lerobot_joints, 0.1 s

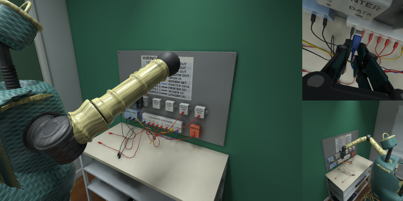R joints 117 21 59 96 -79 -63 67, 811 8 280, 23 0 -97, 2 -100 0, 15. Torso joints 709. Camera -180 -747 766, 79 52 -34, 54 -84 -2
{"j1.pos": 116.6, "j2.pos": 21.4, "j3.pos": 59.2, "j4.pos": 95.7, "j5.pos": -79.1, "j6.pos": -63.4, "j7.pos": 67.4, "grip.pos": 13, "t1.pos": 709.2}

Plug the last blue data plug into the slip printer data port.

{"j1.pos": 116.3, "j2.pos": 20.3, "j3.pos": 59.2, "j4.pos": 93.9, "j5.pos": -78.4, "j6.pos": -63.6, "j7.pos": 67.1, "grip.pos": 0, "t1.pos": 709.2}
